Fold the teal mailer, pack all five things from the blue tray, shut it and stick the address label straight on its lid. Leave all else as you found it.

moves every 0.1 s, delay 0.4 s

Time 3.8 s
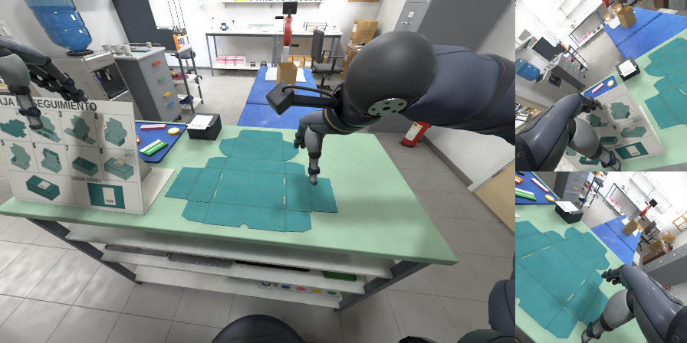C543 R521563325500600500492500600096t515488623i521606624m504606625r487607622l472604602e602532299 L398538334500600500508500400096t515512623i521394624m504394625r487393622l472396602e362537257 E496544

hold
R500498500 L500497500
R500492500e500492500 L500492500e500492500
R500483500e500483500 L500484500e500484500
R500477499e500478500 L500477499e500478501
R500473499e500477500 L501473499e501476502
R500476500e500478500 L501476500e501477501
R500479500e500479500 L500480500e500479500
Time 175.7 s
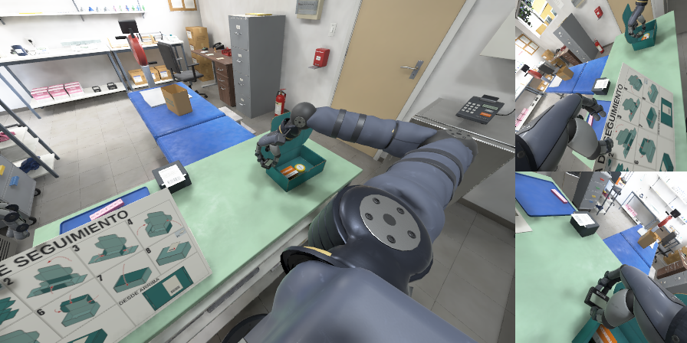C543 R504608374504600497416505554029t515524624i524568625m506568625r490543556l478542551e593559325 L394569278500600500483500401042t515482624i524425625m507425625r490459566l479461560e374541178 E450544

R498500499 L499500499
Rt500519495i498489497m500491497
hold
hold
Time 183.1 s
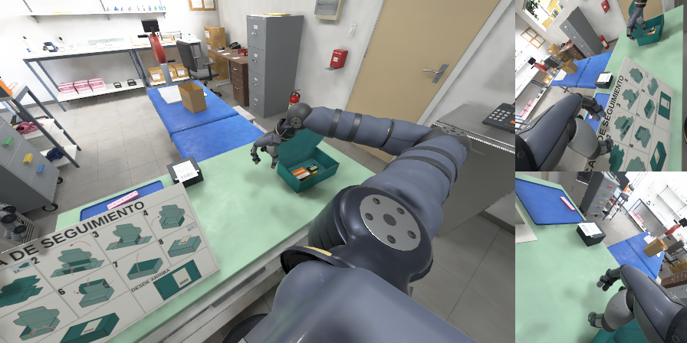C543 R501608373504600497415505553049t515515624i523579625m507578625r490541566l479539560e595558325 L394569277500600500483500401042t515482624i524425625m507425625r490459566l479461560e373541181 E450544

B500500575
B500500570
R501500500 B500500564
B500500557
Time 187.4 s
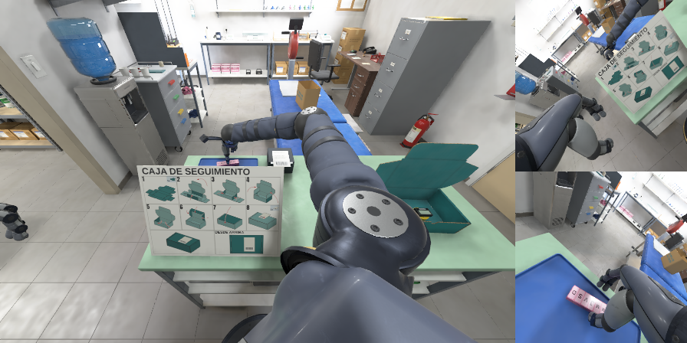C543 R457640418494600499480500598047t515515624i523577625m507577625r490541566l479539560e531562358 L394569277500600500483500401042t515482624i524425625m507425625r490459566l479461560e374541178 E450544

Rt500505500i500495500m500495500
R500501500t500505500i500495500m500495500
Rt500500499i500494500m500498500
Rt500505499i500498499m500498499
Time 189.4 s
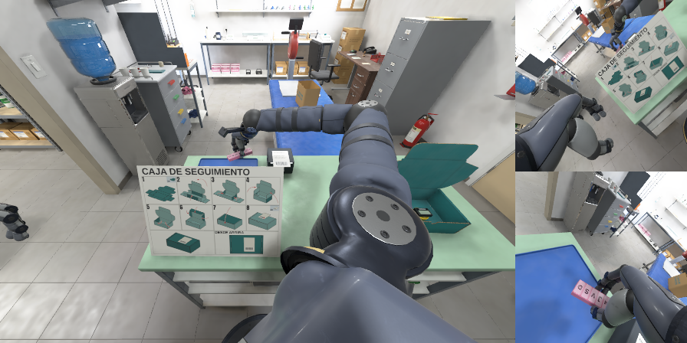C543 R477619400498600498450501587025t515526624i524566625m506566625r490541557l479541552e564555350 L394569277500600500483500401042t515482624i524425625m507425625r490459566l479461560e374541178 E450544

R523490473499485498500
R517492480499488499500
R510496490
R503499497
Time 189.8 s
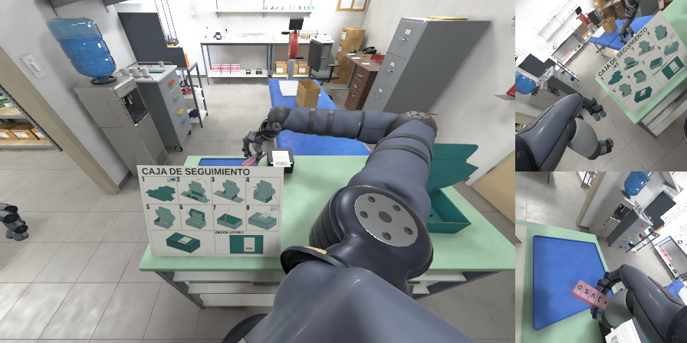C543 R492611383502600498426503567025t515526624i524566625m506566625r490542557l478542551e583556337 L394569277500600500483500401042t515482624i524425625m507425625r490459566l479461560e374541178 E450544

hold
hold
hold
B500500495
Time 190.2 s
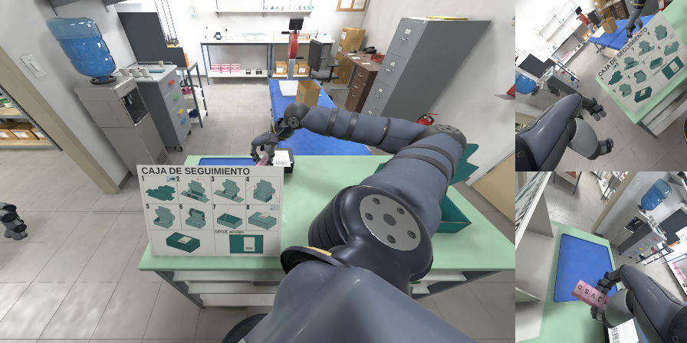C543 R500608374504600498415505553025t515526624i524566625m506566625r490542557l478542551e591558329 L394569277500600500483500401042t515482624i524425625m507425625r490459566l479461560e374541178 E450544

B500500485
B500500473
B500500462
R502500501 L502500502 B500500452
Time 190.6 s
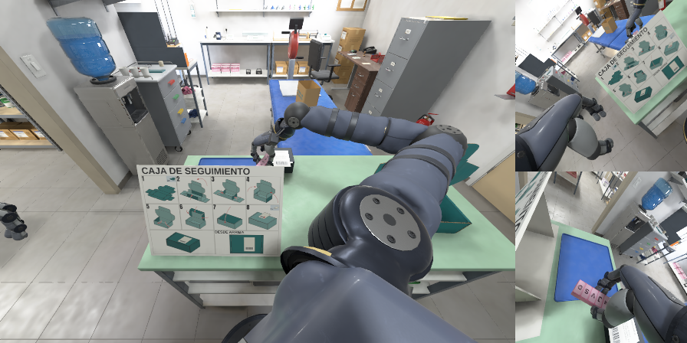C543 R500608374504600497415505553025t515526624i524566625m506566625r490542557l478542551e591558329 L394569277500600500483500401042t515482624i524425625m507425625r490459566l479461560e374541178 E450544

B500500444
B500500437
R501500500 B500500432
B500500427
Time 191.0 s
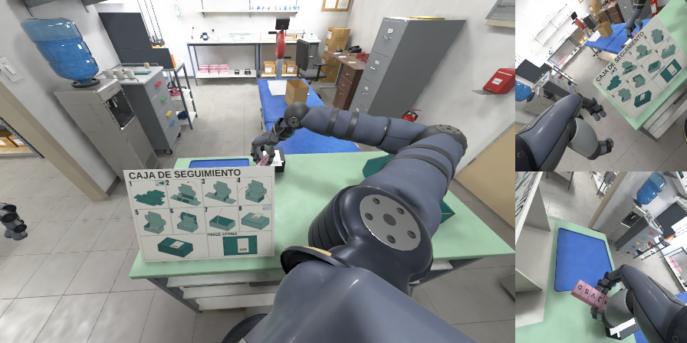C543 R500608374504600497415505553025t515526624i524566625m506566625r490542557l478542551e591558329 L394569277500600500483500401042t515482624i524425625m507425625r490459566l479461560e375541178 E450544

B500500424
B500500422
B500500422
L500499500 B500500424
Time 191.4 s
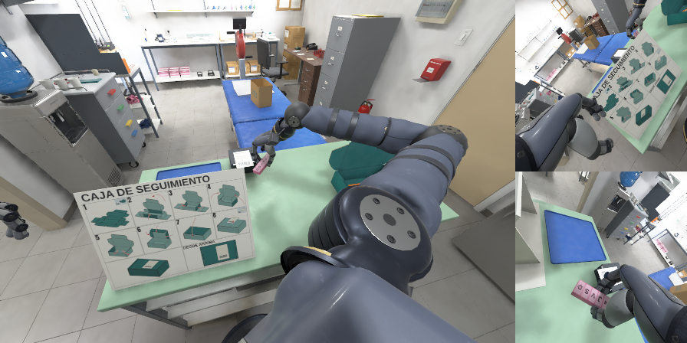C543 R500608374504600497415505553025t515526624i524566625m506566625r490542557l478542551e591558329 L394569278500600500483500401042t515482624i524425625m507425625r490459566l479461560e374541179 E450544

R500499499 B500500427
B500500432
L500500499 B500500439
B500500447
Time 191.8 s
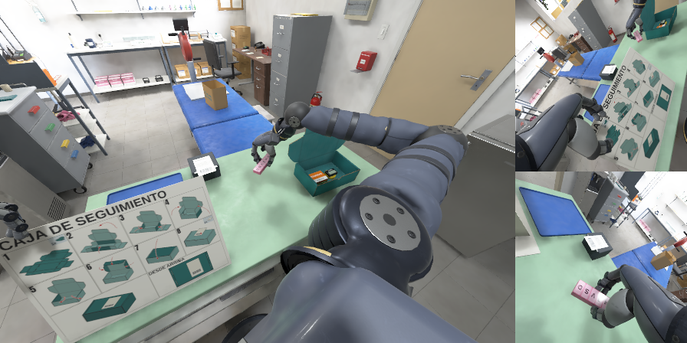C543 R500608374504600497415505553025t515526624i524566625m506566625r490542557l478542551e591558328 L394569278500600500483500401042t515482624i524425625m507425625r490459566l479461560e374541178 E450544

B500500456
B500500465
R498500499 B500500476
L499500498 B500500487
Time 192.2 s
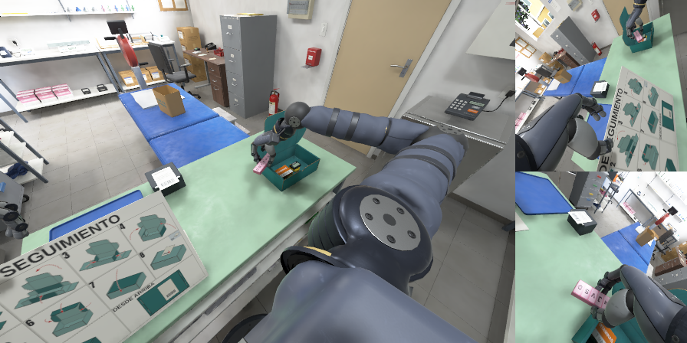C543 R500608374504600497415505553025t515526624i524566625m506566625r490542557l478542551e591558328 L394569278500600500483500401042t515482624i524425625m507425625r490459566l479461560e374541179 E450544

R498500500500499499500
hold
hold
hold
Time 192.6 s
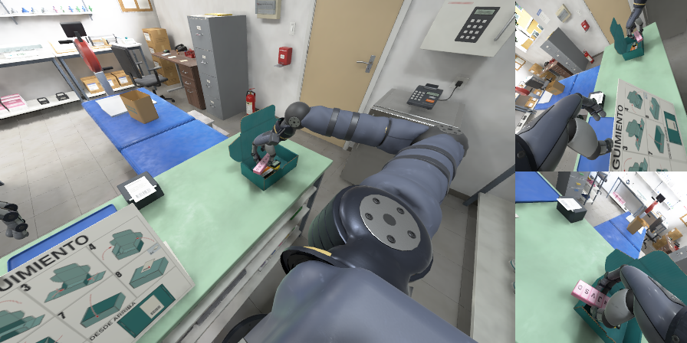C543 R500608374504600497415505553025t515526624i524566625m506566625r490542557l478542551e591558328 L394569278500600500483500401042t515482624i524425625m507425625r490459566l479461560e374541179 E450544

hold
R502508515500504501500
R503517531499508503500
R503524543499511504500
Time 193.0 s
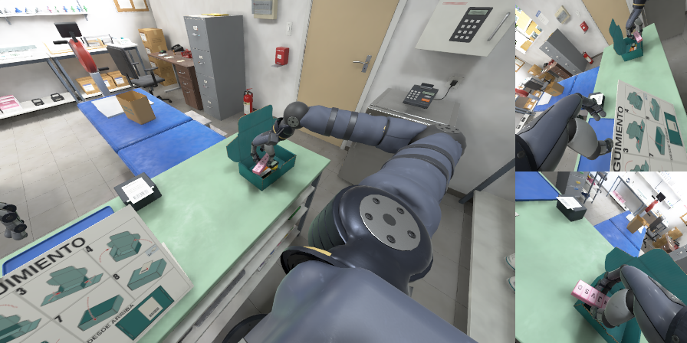C543 R500608374505600497415506552025t515526624i524566625m506566625r490542557l478542551e591558329 L394569277500600500483500401042t515482624i524425625m507425625r490459566l479461560e374541178 E450544

R504528549500513505500
R503533544500512504500
R502537533500509503500
R500538519
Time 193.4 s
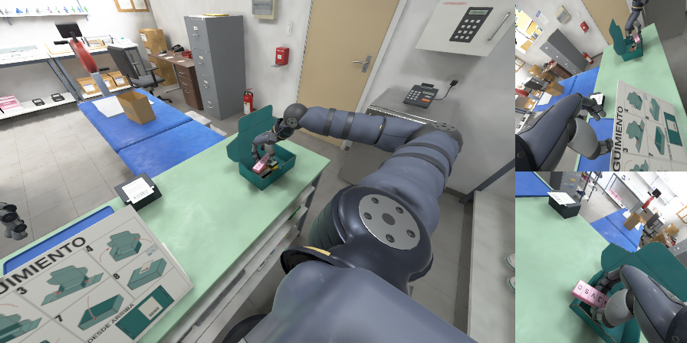C543 R500612381503600496418504557025t515526624i524566625m506566625r490542557l478542551e589557331 L394569277500600500483500401042t515482624i524425625m507425625r490459566l479461560e374541179 E450544

R498536508501502501500
R498528502
R500519500
R500510499
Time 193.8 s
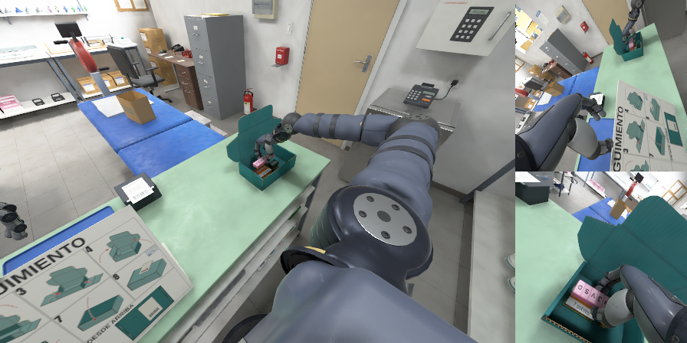C543 R501626399496600495429501570025t515526624i524566625m506566625r490542557l478542551e582556338 L394569277500600500483500401042t515482624i524425625m507425625r490459566l479461560e374541178 E450544

R500503500500500500500
hold
hold
hold
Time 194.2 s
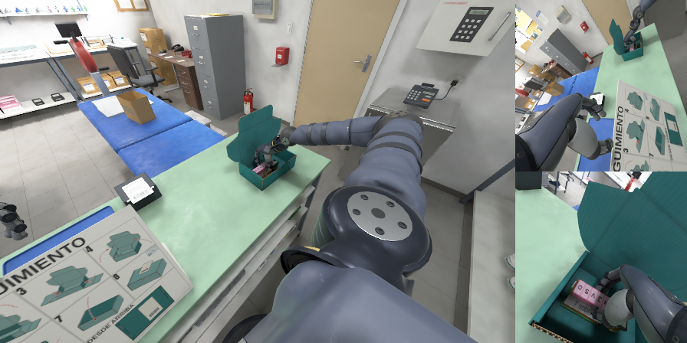C543 R501639401495600495430500571025t515526624i524566625m506566625r490542557l478542551e577557342 L394569277500600500483500401042t515482624i524425625m507425625r490459566l479461560e374541178 E450544

hold
R501499499
hold
hold
Rt502520495i498489497r500501499
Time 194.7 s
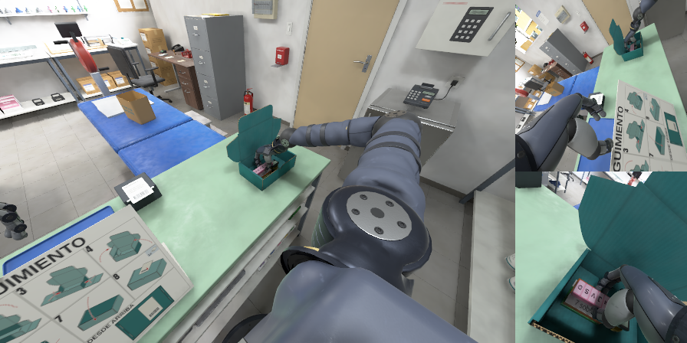C543 R501639402495600495430500571025t515526624i524566625m506566625r490542557l478542551e577557342 L394569277500600500483500401042t515482624i524425625m507425625r490459566l479461560e374541178 E450544

hold
hold
Rt501510498i499494499m500495499
Rt500500499i501500500m500500501
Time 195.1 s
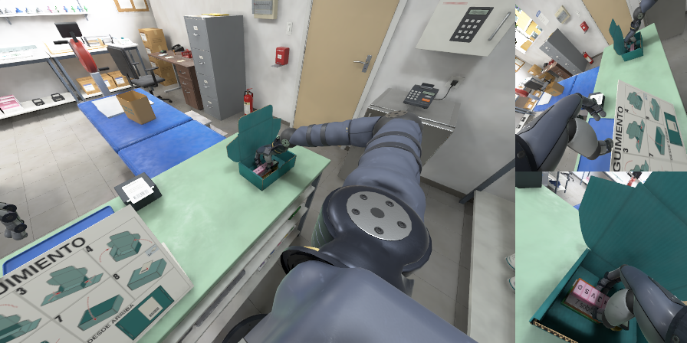C543 R501639401495600495430500571025t515526624i524566625m506566625r490542557l478542551e577557342 L394569277500600500483500401042t515482624i524425625m507425625r490459566l479461560e374541178 E450544

Rt500499500i500502500m500502500
Rt500498500i500503500m500503500
Rt500497500i500504500m500504499
Rt500495500i500506500m500506500r500498502l500499501
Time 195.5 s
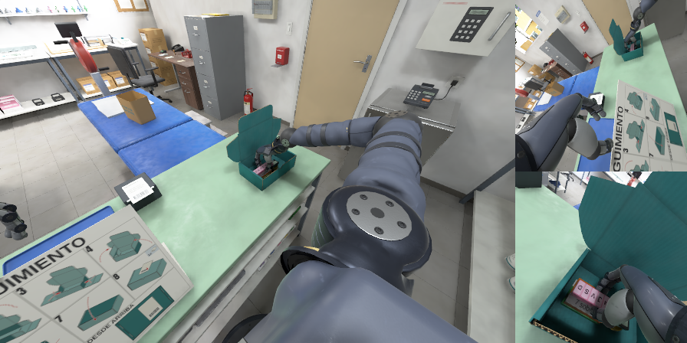C543 R501639401495600495430500571025t515525625i523566626m506566625r490543556l478542551e577557342 L394569277500600500483500401042t515482624i524425625m507425625r490459566l479461560e374541178 E450544

Rt500496500r500497504l501498505
Rt500498500m500503500r500498506l500499503
Rl501498503
Rl501498503
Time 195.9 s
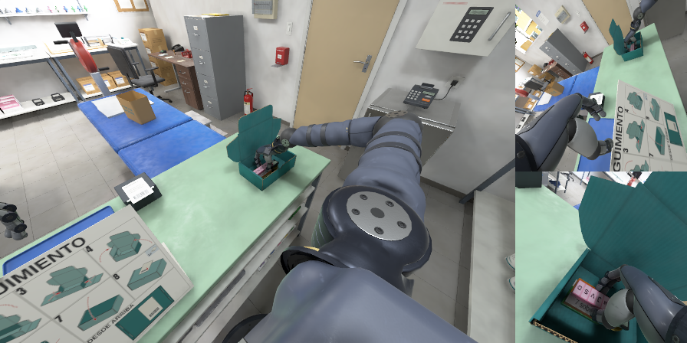C543 R501639401495600495430500571033t515522624i524570626m506570625r490543556l478542551e577557342 L394569277500600500483500401042t515482624i524425625m507425625r490459566l479461560e374541178 E450544

R501499500r500500502
R501498500r500500502l500500502
R500495500r500500502l500500502
R500490500r500500502
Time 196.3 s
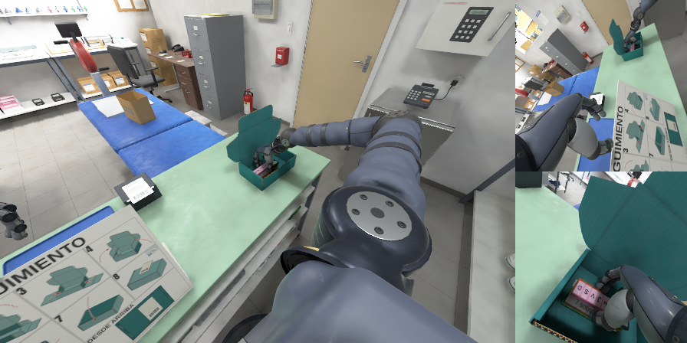C543 R501639401495600495430500571040t515519624i523574626m506574625r490540562l479540556e577557342 L394569277500600500483500401042t515482624i524425625m507425625r490459566l479461560e374541178 E450544

R500481499r500500502l500500501
R500470499
R499462492500498500500
R496459479501495499500
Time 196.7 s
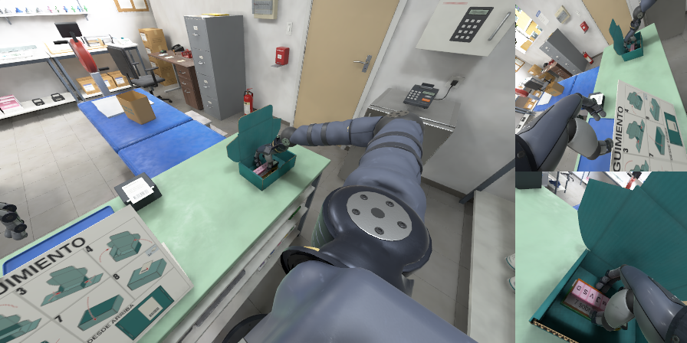C543 R501638401495600495430500571040t515519624i523574626m506574625r490540565l479539559e577557342 L394569277500600500483500401042t515482624i524425625m507425625r490459566l479461560e374541178 E450544

R491462466501491499500e514504484
R485467457501488499500
R481471453502487498500
R479472453502487498500
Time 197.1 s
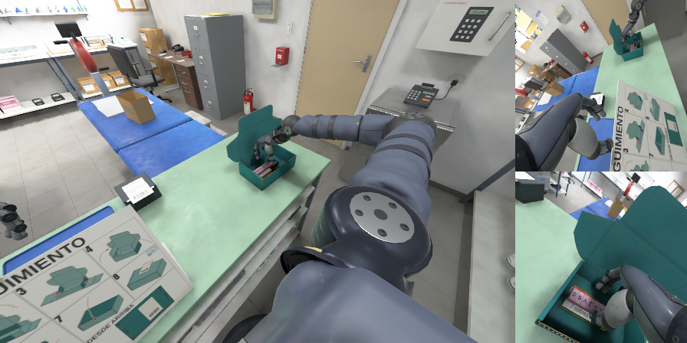C543 R501624399495600496428500570040t515519624i523574626m506574625r490540566l478539559e581556338 L394569277500600500483500401042t515482624i524425625m507425625r490459566l479461560e374541178 E450544

R475472455501487499500
R471473458500487499500
R466473461500488499500
R462473465500488499500
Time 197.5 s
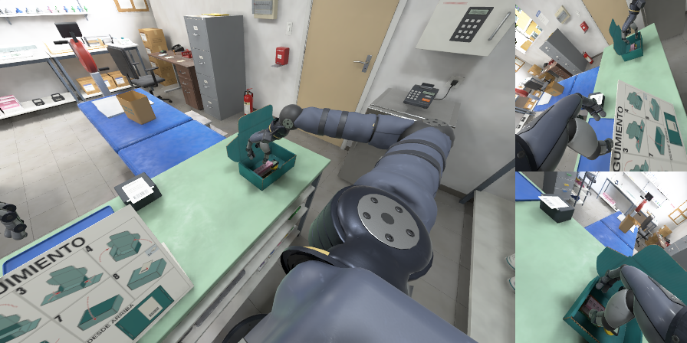C543 R494609380498600499417499556040t515519624i523574626m506574625r490540566l478539559e587557333 L394568277500600500483500401042t515482624i524425625m507425625r490459566l479461560e374541178 E450544

R459474468499489500500
R458474469499489500500
R458474470500489500500e460484524
R458474470500489500500e458479522
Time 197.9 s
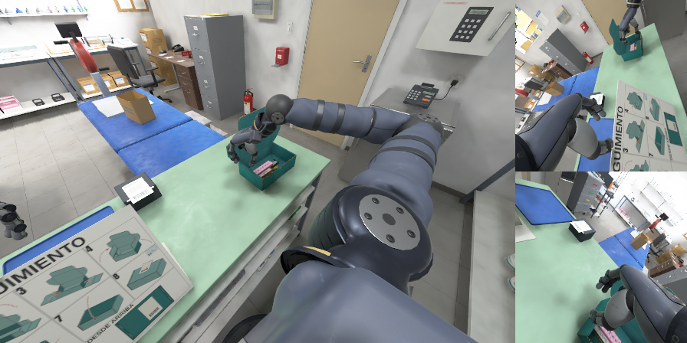C543 R481597362500600500408500540040t515519624i523574626m506574625r490540566l478539559e583556337 L394568277500600500483500401042t515482624i524425625m507425625r490459566l479461560e374541178 E450544

R459474471500490500500e457480519
R462476473500491500500e459482515
R467479477499492501500
R475484482499494501500
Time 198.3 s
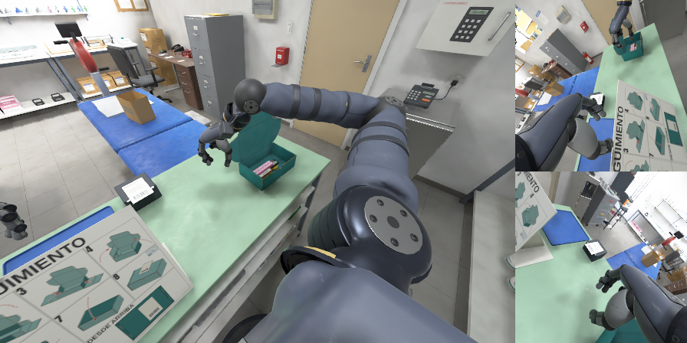C543 R463586349500600500403500524040t515519624i523574626m506574625r490540566l478539559e568551348 L394569277500600500483500401042t515482624i524425625m507425625r490459566l479461560e374541178 E450544

R485490489500496501500
R494496495
R499499499
R501500500500500500500
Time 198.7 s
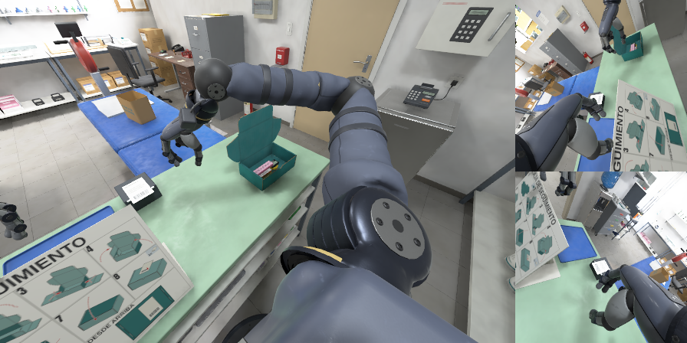C543 R447576338500600500401500511040t515519624i523574626m506574625r490540566l478539559e550542355 L394569277500600500483500401042t515482624i524425625m507425625r490459566l479461560e375541178 E450544

hold
R500500500 B500500498
B500500494
B500500488
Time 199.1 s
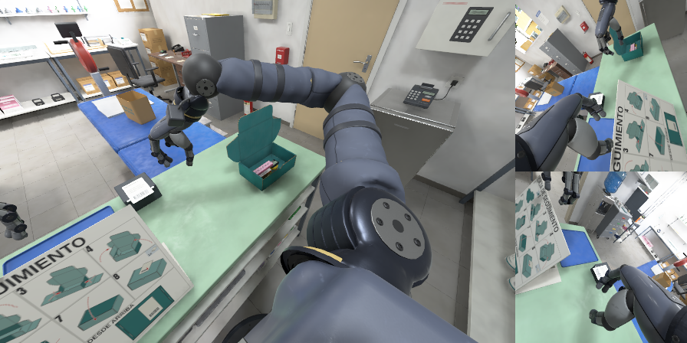C543 R444574336500600500400500508040t515519624i523574626m506574625r490540566l478539559e544540356 L394569277500600500483500401042t515482624i524425625m507425625r490459566l479461560e374541178 E450544

B500500481
B500500475
R501500501 L501500501 B500500469
B500500464
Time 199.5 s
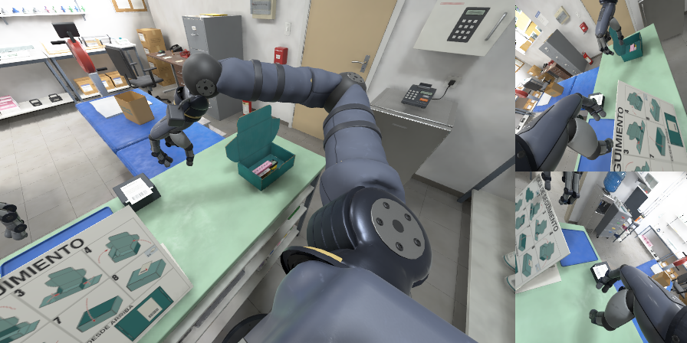C543 R444574336500600500400500508040t515519624i523574626m506574625r490540566l478539559e544540356 L394569277500600500483500401042t515482624i524425625m507425625r490459566l479461560e375541178 E450544

B500500458
R501500500 B500500453
B500500448
L501499501 B500500443
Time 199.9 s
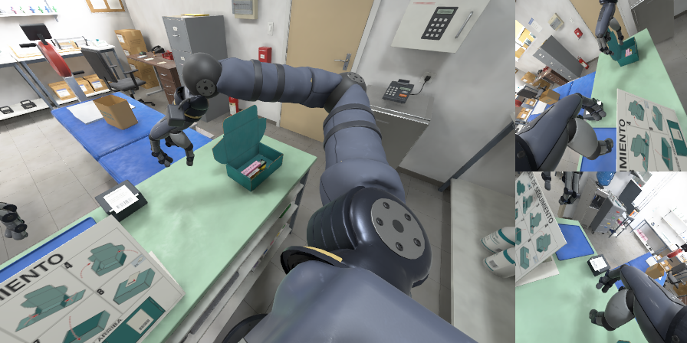C543 R444574336500600500400500508040t515519624i523574626m506574625r490540566l478539559e543540356 L394569277500600500483500401042t515482624i524425625m507425625r490459566l479461560e375541176 E450544

B500500438
R501500500 B500500434
L501500500 B500500431
B500500428
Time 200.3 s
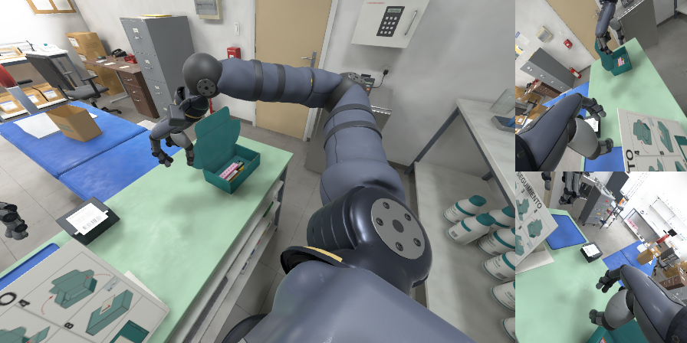C543 R444574336500600500400500508040t515519624i523574626m506574625r490540566l478539559e542541356 L394569277500600500483500401042t515482624i524425625m507425625r490459566l479461560e375541176 E450544

B500500425
B500500422
B500500419
R501499500 B500500418
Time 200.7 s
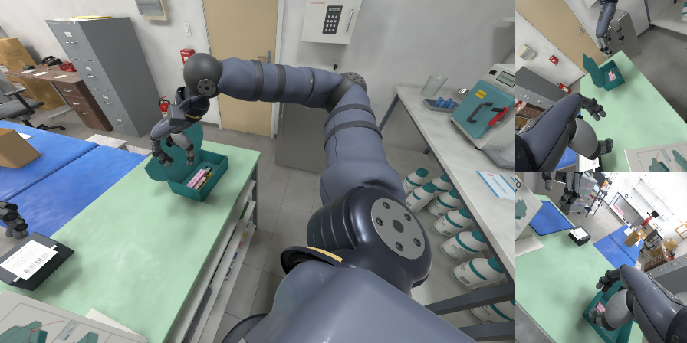C543 R444574336500600500400500508040t515519624i523574626m506574625r490540566l478539559e541541357 L394569278500600500483500401042t515482624i524425625m507425625r490459566l479461560e376541175 E450544

B500500417
B500500416
B500500415
B500500415
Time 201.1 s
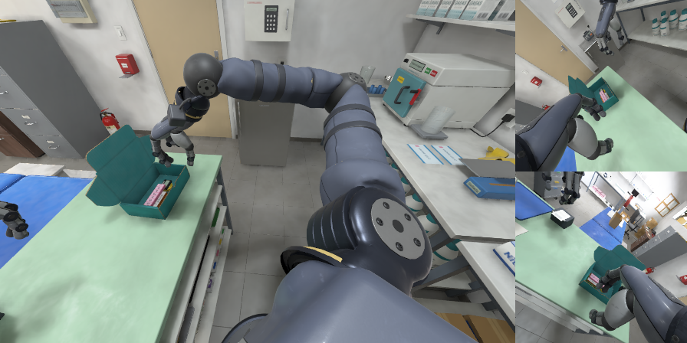C543 R445574336500600500400500508040t515519624i523574626m506574625r490540566l478539559e541541357 L394569278500600500483500401042t515482624i524425625m507425625r490459566l479461560e376541174 E450544

B500500416
B500500418
B500500419
B500500421
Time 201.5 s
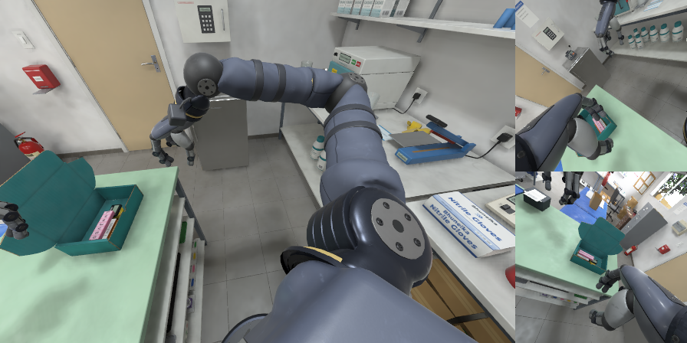C543 R445574336500600500400500508040t515519624i523574626m506574625r490540566l478539559e541541357 L394569278500600500483500401042t515482624i524425625m507425625r490459566l479461560e376541174 E450544

B500500424
R500500500 B500500427
B500500430
B500500434
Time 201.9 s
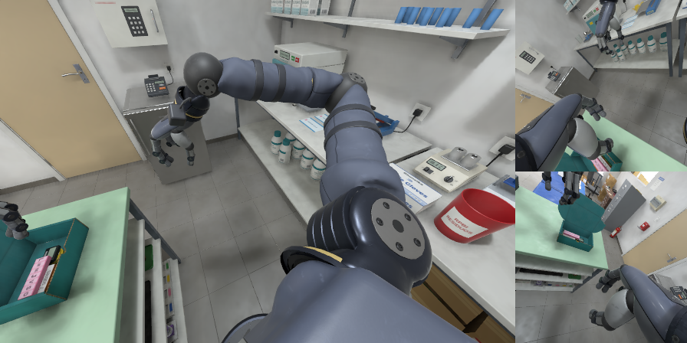C543 R445574336500600500400500508040t515519624i523574626m506574625r490540566l478539559e541541357 L394569278500600500483500401042t515482624i524425625m507425625r490459566l479461560e376541175 E450544

R500500499 B500500438
B500500442
B500500447
B500500452
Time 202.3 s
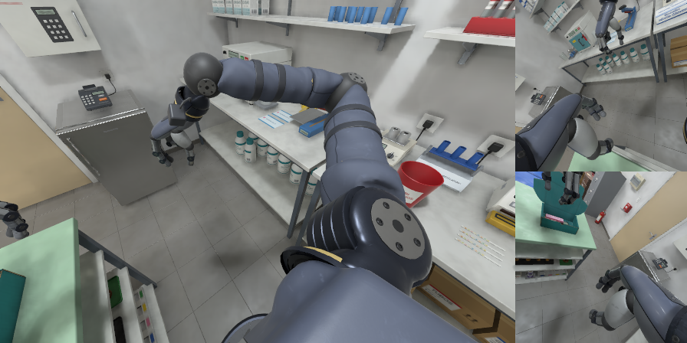C543 R445574336500600500400500508040t515519624i523574626m506574625r490540566l478539559e542541356 L394569278500600500483500401042t515482624i524425625m507425625r490459566l479461560e375541175 E450544

B500500457
B500500463
R499500499 L499500499 B500500469
B500500475
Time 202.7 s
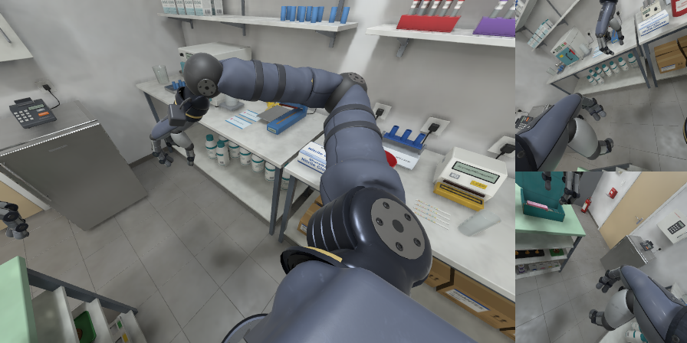C543 R444574336500600500400500508040t515519624i523574626m506574625r490540566l478539559e542541356 L394569278500600500483500401042t515482624i524425625m507425625r490459566l479461560e375541176 E450544

B500500481
L500500499 B500500487
R499499499 L500500498 B500500493
B502500498
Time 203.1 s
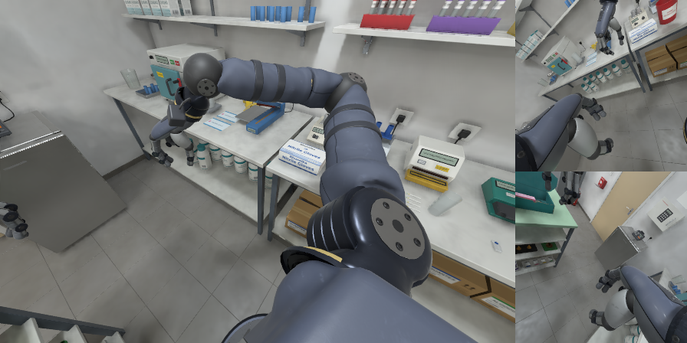C543 R444574336500600500400500508040t515519624i523574626m506574625r490540566l478539559e543541356 L394569278500600500483500401042t515482624i524425625m507425625r490459566l479461560e375541177 E450544

B507500500
B514500501
L498501502 B521500501
R498502503 B529500501
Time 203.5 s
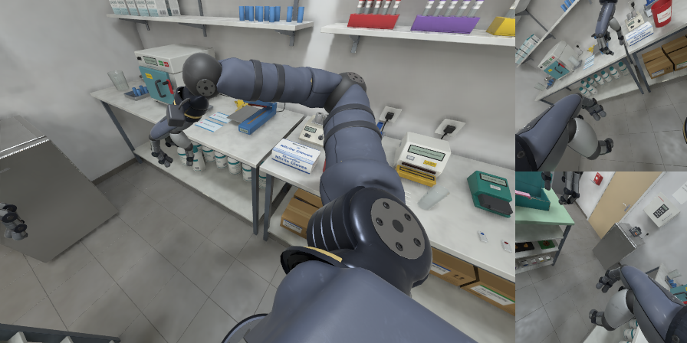C543 R444574336500600500400500508040t515519624i523574626m506574625r490540566l478539559e544541355 L394569277500600500483500401042t515482624i524425625m507425625r490459566l479461560e374541178 E450544

B536500501
B542500501
B548500500
B554500500
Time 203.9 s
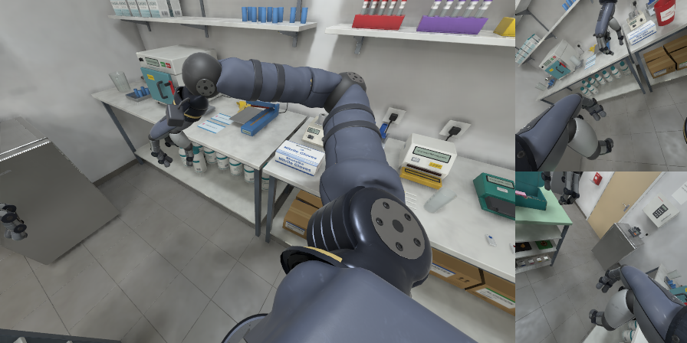C543 R444574336500600500400500508040t515519624i523574626m506574625r490540566l478539559e545540355 L394568277500600500483500401042t515482624i524425625m507425625r490459566l479461560e375541178 E450544

B558500501
B562500501
B565500501
B568500501
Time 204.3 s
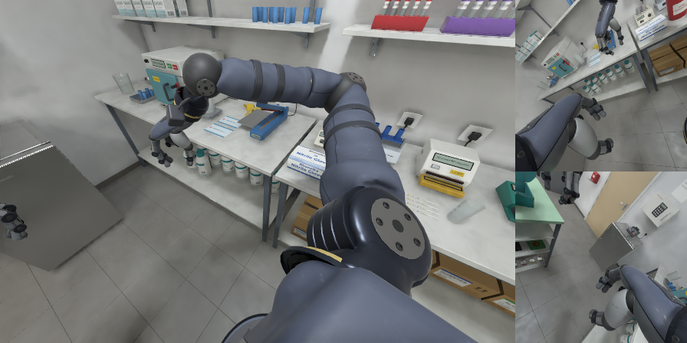C543 R444574336500600500400500508040t515519624i523574626m506574625r490540566l478539559e546541354 L394568277500600500483500401042t515482624i524425625m507425625r490459566l479461560e376541177 E450544

B570500501
B571500500
B571500500
B570500501
